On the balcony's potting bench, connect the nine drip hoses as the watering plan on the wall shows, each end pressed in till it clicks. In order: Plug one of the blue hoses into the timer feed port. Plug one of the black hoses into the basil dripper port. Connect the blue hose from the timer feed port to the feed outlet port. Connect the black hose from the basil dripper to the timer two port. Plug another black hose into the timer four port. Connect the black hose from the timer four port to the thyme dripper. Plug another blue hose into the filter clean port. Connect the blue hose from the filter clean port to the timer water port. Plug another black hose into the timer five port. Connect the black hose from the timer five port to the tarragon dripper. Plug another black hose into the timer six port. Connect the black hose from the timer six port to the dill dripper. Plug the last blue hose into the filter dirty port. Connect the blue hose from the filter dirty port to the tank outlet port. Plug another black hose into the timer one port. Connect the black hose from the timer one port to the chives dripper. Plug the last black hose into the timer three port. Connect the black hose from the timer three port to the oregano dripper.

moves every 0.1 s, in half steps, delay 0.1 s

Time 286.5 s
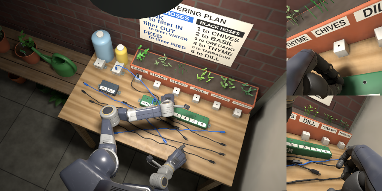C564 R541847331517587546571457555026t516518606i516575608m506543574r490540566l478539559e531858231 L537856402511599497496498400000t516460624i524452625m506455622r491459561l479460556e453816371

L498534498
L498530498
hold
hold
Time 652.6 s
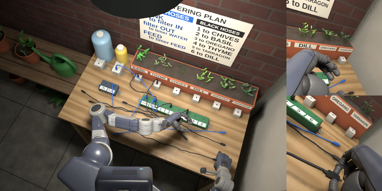C564 R596856321500598520535481592001t518535606i518557608m506545563r490541557l478541551e553857235 L553811355579552466461498408028t515475625i523432625m506432625r490460566l479461559e438819375

R505404493535496499500e522490487
R503402492535494499500r500501499
R501402494535492499500
R499402496533492499500
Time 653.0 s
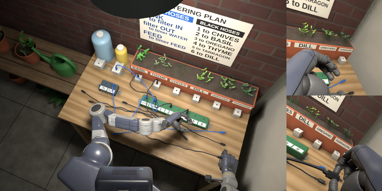C564 R597834321499589545532457585001t517535606i518557608m506545563r490542556l478542551e557855233 L553811355579552466461498408028t515475625i523432625m506432625r490460566l479461559e438819375

R497402495531492499500
R497402495531492499500
R499404496531492499500e535482493
R498404498533492497500e535480495
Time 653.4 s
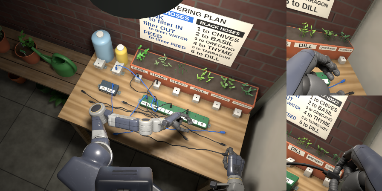C564 R596812321496576565526438574001t517535606i518557608m506545563r490543556l478542551e564851232 L553811355579552466461498408028t515475625i523432625m506432625r490460566l479461559e438819375

R499404496533492497500
R499404496531492499500
R498406498531492499500
R498420498527494498500
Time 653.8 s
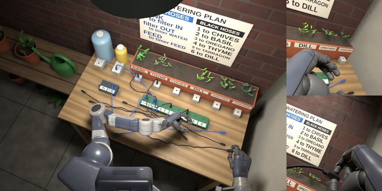C564 R596790321493559581521422559001t517535606i518557608m506545563r490543556l478542551e573847232 L553811355579552466461498408028t515475625i523432625m506432625r490460566l479461559e438819375

R496440497520494499500
R496466499512496500500
hold
hold
